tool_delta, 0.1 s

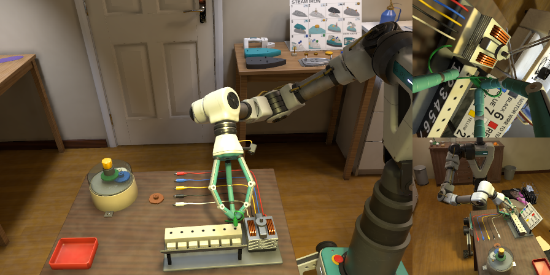R 44 626 582, 6 68 -73, 1 -73 -68, 27, tips 0 -47 199, 8 1 196, -5 -1 194. Camera 719, -2 56 83, 100 4 0

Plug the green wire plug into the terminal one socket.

R500500499500500500486i491498497m509498497
